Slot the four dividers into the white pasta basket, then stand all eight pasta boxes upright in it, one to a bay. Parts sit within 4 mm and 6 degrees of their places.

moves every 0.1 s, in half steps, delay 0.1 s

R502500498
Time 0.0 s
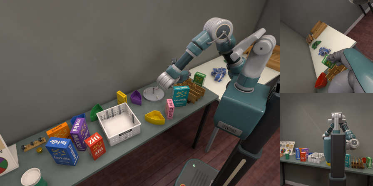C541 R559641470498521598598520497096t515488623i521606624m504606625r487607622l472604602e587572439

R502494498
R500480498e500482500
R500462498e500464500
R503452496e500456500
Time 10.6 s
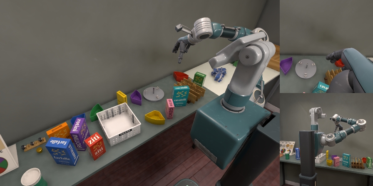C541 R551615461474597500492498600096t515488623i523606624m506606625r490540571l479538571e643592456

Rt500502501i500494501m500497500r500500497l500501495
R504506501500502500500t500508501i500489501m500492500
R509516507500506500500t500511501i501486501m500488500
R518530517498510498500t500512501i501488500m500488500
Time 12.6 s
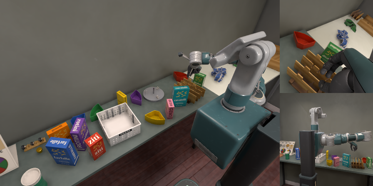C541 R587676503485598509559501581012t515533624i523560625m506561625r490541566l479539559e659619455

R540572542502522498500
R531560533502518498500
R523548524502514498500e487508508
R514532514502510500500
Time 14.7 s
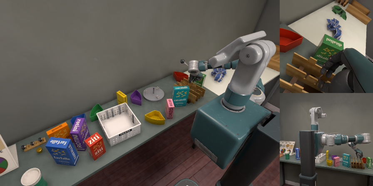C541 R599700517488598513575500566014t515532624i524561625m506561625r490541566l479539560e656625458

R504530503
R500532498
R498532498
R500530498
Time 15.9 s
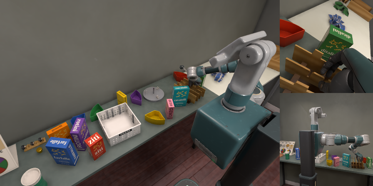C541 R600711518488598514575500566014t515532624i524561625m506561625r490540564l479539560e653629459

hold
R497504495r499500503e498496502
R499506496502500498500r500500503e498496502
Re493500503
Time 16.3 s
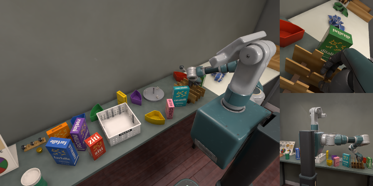C541 R599711518489598514575499566014t515532624i524561625m506561625r490540565l479539560e652629460

Rr500500504
hold
hold
Rt500503500i500498500m500498500r500501502
Rt500505500i500496500m500495500r500501501
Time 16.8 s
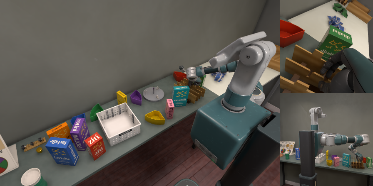C541 R599711518491598515575497566014t515532624i524561625m506561625r490540565l479539560e651628460

Rt500505500
R499506496t500505500i500496500m500495500
Ri500496500m500495500
Rt499500500i500496500m500495500
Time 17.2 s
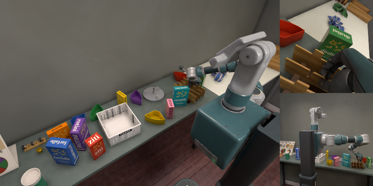C541 R599711518490598515575497566004t515537625i524556625m506555625r490541564l479539560e651628460

Ri500495500m500496500
R500498498t500505499i499500500m500499499
R500490498500500500500t501507498r500500499l500500498
R500480498m500499498
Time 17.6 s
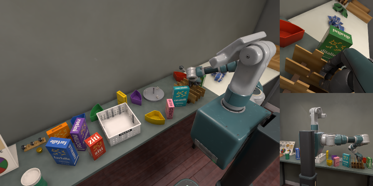C541 R599711518491598515575497566001t515537625i524553626m506553626r490540565l479539560e651628460

R499472496t500505498i500499499m500497498r500500497l500500497
R499466496t500503499i500498499l500501498
R501464496
R500466498
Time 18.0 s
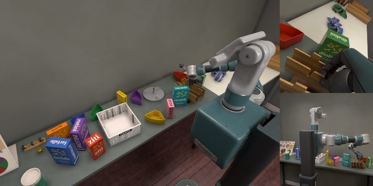C541 R599706518491598515575497566001t515539624i523555625m507554625r490540562l478539557e653627459

R498472498
R498480498
R498486498
R500492498
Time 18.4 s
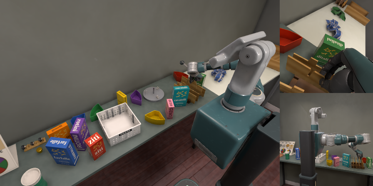C541 R599700518490598515575497566001t515538624i523555625m506554625r490540562l478540556e655626459

hold
hold
hold
R499488496
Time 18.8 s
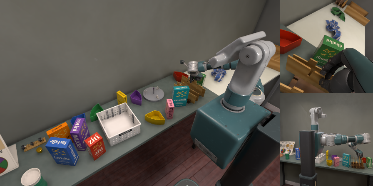C541 R599700518490598515575497566001t515538624i523555625m506554625r490540562l478540556e655625458

R499476496
R495458495
R489444490500498498500e505482497
R480428483500494498500e500476498
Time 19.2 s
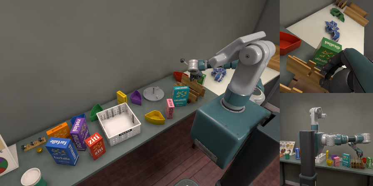C541 R599695518490598515575497566001t515538624i523555625m506554625r490540562l478540556e656624458

R467420475500490498500e500476498
R452420467498486498500e491476503
R439426459498482498500e483478508
R430434453498478498500e474474510
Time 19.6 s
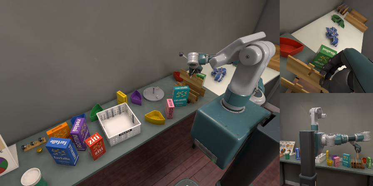C541 R593679513491599514571496571001t515538624i523555625m506554625r490540562l478540556e655619458

R425442448498478498500e470474512
R419452444498476498500e461476514
R416464441498474498500e455478516
R414474441498474498500e447480516
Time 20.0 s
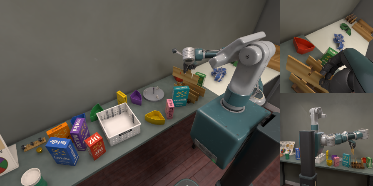C541 R577667503491599512558496582001t515538624i523555625m506554625r490540562l478540556e648613460

R412484440498474498500e439482517
R410494438498474498500e437486517
R410500436498472500500e431490514
R410504436498472500500e431494512
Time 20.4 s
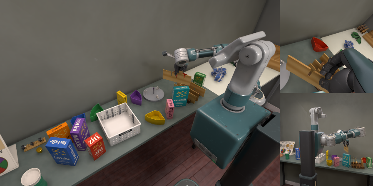C541 R559663490491599509541496591001t515538624i523555625m506554625r490540562l478540556e635609464

R410508436500472500500e428496509
R410512436500472498500e424496507
R410514438498472498500e421496502
R410516438498474500500e423502501
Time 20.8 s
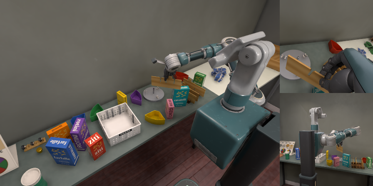C541 R539665477491599507521496598001t515538624i523555625m506554625r490540562l478540556e619608466

R410518438498474500500e422504496
R412518438498472500500
R412516438500472500500
R412516436500472502500
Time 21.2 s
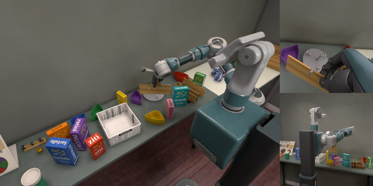C541 R520669464491600503501497600001t515538624i523555625m506554625r490540562l478540556e601608465

R410518436498474502500e426512483
R410518438498474502500e423510476
R412518438500472500500e429512475
R412518438500472502500e429516471
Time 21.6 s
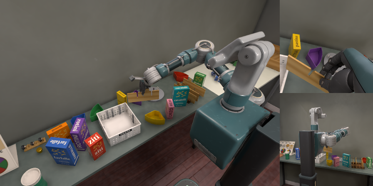C541 R501673451490600500481498598001t515538624i523555625m506554625r490540562l478540556e584610461

R412518438500474502500e430518467
R412518438500474502500e431520463
R412518438500472502500e435522462
R419520444498474502500e443522463
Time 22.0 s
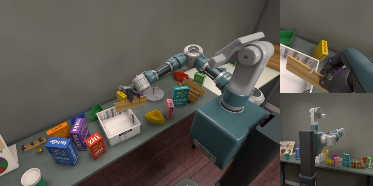C541 R482677438490600498462498593001t515538624i523555625m506554625r490540562l478540556e569614454

R431524449498478502500e452540469
R447522460500484502500e465550477
R462520472500488502500e478554485
R478516485e489542492
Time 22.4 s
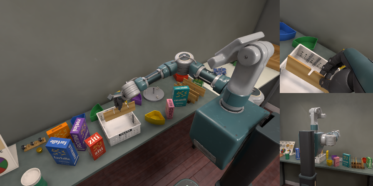C541 R467682427491599495447499585001t515538624i523555625m506554625r490540562l478540556e558621447

R491512493500496502500e494528497
R499506496e502514500
Re500510500
hold
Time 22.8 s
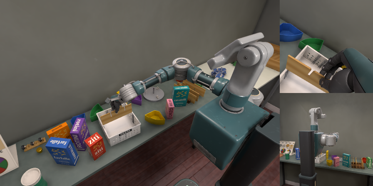C541 R464685425490599495444499583001t515538624i523555625m506554625r490540562l478540556e557628446

hold
hold
hold
R502498500
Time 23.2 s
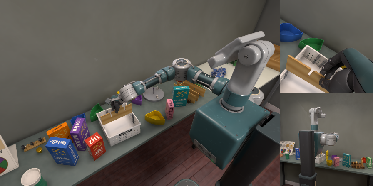C541 R464685425490599495444499583001t515538624i523555625m506554625r490540562l478540556e557628446

R504498501
hold
hold
hold
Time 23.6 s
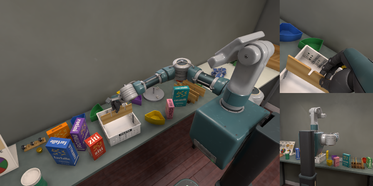C541 R464685426490599495444499583001t515538624i523555625m506554625r490540562l478540556e557628446

R502512498502502500500e502518500
R506524501504502501500e504542501
R504528501e500542498
R502520500e502532498
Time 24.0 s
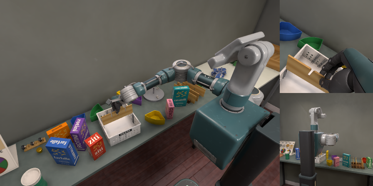C541 R465688426489599496445498584001t515538624i523555625m506554625r490540562l478540556e557632446

R499514496e501528496
R499510496500500502500e499524496
R500508498497500504500e508520503
R506508501497500506500e511514508
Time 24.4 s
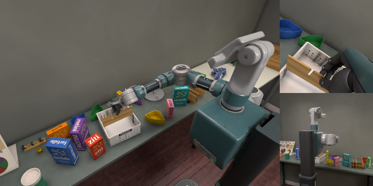C541 R464691426489599496445497584001t515538624i523555625m506554625r490540562l478540556e558638446

R508510501497500506500
R508512501
R504510501500500502500
hold
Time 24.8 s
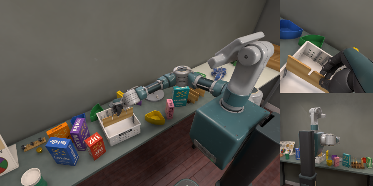C541 R465693427486599494445497584001t515538624i523555625m506554625r490540562l478540556e560640447

hold
hold
R500502498
R500506498
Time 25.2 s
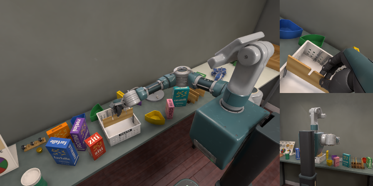C541 R465694427485599494445497584001t515538624i523555625m506554625r490540562l478540556e560641447

R500514498498500500500
R500522498
R500534498e505532495
R500546498e507548491
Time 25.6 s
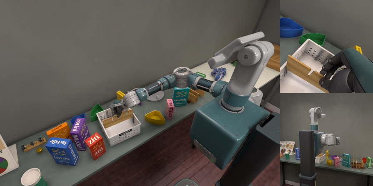C541 R465697427485599493445498584001t515538624i523555625m506554625r490540562l478540556e561643447

R500550498e506548489
R501548496e506546487
R501540496e506542487
R502530498e505532491
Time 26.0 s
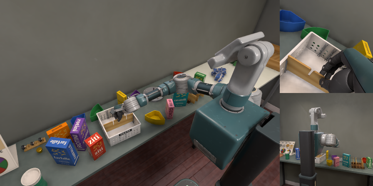C541 R465708427485599493445498584001t515538624i523555625m506554625r490540562l478540556e562655444

R502518498e503518494
R502510498
hold
R500502498
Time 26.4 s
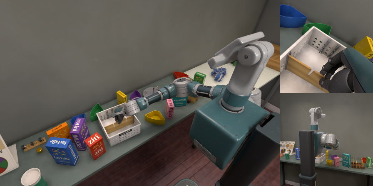C541 R465712427485599493445498584001t515538624i523555625m506554625r490540562l478540556e562657443

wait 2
Rt501503500m500499500
Rt500501500i500499500
Rt500499500i500501500m500501500
Ri500502500
Rt500498500i500503500m500502500
Rt500497500i500503500m500503500
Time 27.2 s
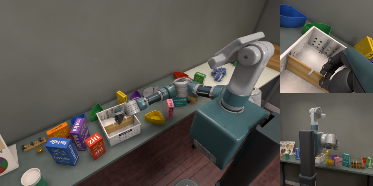C541 R465712427485599493445498584003t515537625i523556625m507555625r490540562l478540556e562657443

Rt500496500i500503500m500504500
hold
hold
hold
hold
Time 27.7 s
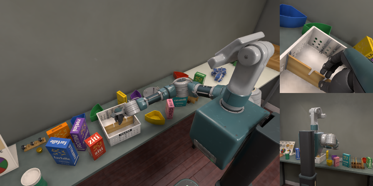C541 R465712427485599493445498584011t515533625i523559625m507559625r490541562l478540556e562657443

R500494498
R500488498
R500476498m500501500r500500501l500500501
R500466498i500501500m500502500r500500502l500500502
R500458500r500500502l501499502
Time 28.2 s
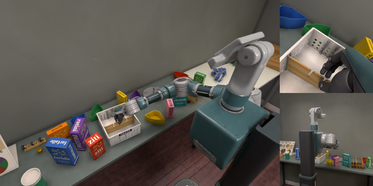C541 R465710426485599493445498584011t515533625i523559625m507559625r490540562l478540556e562656444

R500456498r500500502l501499502
R502464498r500500502
R500474498
R500488498r500500501
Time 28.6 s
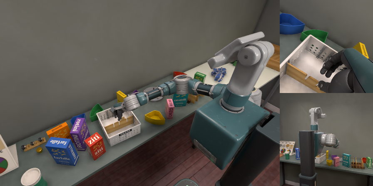C541 R465701427485599493445497584013t515533625i523560625m507561625r490540565l479539559e562653445

hold
hold
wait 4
R508498501500498500500i500501500m500501500
R519496509502494500500e519492519
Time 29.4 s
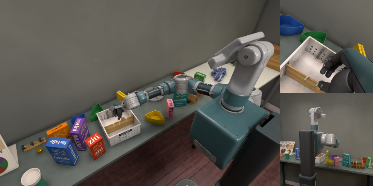C541 R465700427485599493445498584013t515533625i523560625m507561625r490540566l479539559e562652445

R535492521502486500500e539488534
R550488534502480500500e558488545
R566484544504476501500e579486554
R579484552506470499500
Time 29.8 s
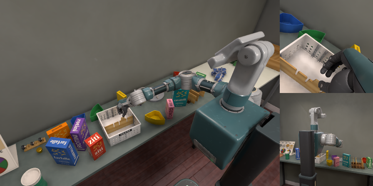C541 R475698434486599494434495575014t515533625i523561625m507562625r490540566l479539559e574649455

R587482557506466499500
R588480558504466499500
R588482558504466499500e618470538
R588482558504466499500e615466527
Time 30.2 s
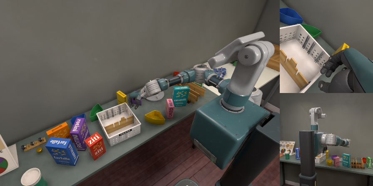C541 R492694445488599495420493559014t515533625i523561625m507562625r490540566l479539559e592646463

R588482558504466499500e616462519
R588482558504466499500
R588482558505464497500
R588480558505464497500
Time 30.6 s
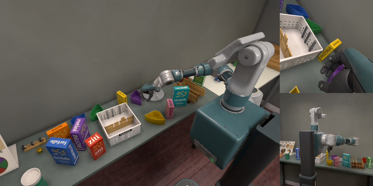C541 R511691458490599496407492537014t515533625i523561625m507562625r490540566l479539559e617639468

R586480559504466499500
R588482560504466499500
R588482558504464499500
R588482558505464497500e564486479
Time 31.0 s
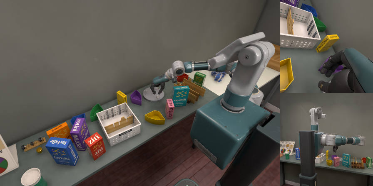C541 R530687471492600497401492512014t515533625i523561625m507562625r490540566l479539559e638633465

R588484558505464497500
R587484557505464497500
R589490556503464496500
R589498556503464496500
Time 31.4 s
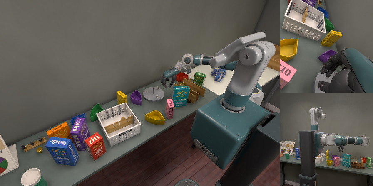C541 R549683485494600499401494486014t515533625i523561625m507562625r490540566l479539559e650632461

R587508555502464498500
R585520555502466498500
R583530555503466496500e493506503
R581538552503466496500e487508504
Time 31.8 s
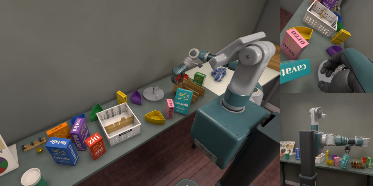C541 R568686497496600499408496462014t515533625i523561625m507562625r490540566l479539559e654634459

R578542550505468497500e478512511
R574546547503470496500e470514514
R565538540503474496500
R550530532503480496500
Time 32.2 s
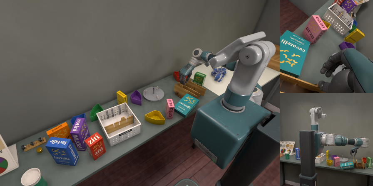C541 R585696509498600500418498442014t515533625i523561625m507562625r490540566l479539559e650636460

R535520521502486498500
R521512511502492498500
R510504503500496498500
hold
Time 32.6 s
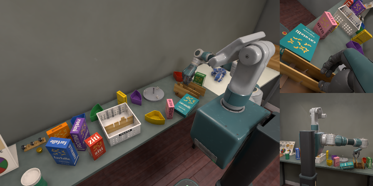C541 R591700514499600501424500435014t515533625i523561625m507562625r490540566l479539559e646638462

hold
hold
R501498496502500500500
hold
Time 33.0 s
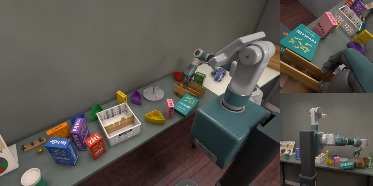C541 R592700514500600500424500435014t515533625i523561625m507562625r490540566l479539559e645638462

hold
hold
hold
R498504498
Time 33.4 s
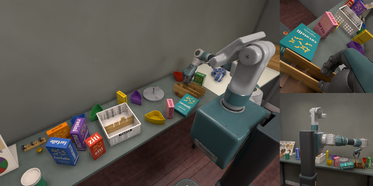C541 R592700514499600501424500435014t515533625i523561625m507562625r490540566l479539559e646638462

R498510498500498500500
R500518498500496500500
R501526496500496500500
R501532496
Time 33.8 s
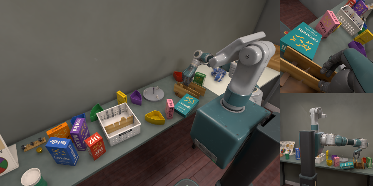C541 R592703514499600501426500433014t515533625i523561625m507562625r490540566l479539559e645639462

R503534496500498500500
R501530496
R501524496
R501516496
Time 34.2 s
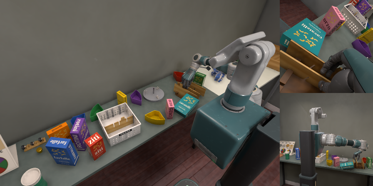C541 R592710514499600500426500432014t515533625i523561625m507562625r490540566l479539559e642642462

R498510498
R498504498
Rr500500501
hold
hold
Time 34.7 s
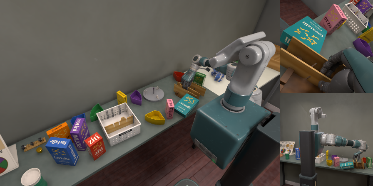C541 R592712514499600501426500432014t515533625i523561625m507562625r490540565l479539559e642644462

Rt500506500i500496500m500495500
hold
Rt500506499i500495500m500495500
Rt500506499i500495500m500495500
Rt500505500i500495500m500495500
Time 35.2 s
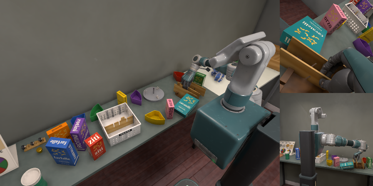C541 R592712514499600501426500432004t515538625i523557625m507557625r490540565l479539559e642644462

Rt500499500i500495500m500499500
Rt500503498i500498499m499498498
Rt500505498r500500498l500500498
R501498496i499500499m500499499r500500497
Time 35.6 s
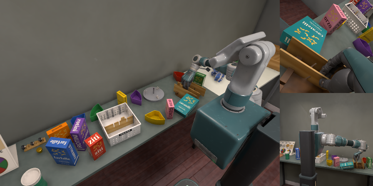C541 R592712514499600501426500432001t515538625i524554626m506554625r490540566l479539559e641644462

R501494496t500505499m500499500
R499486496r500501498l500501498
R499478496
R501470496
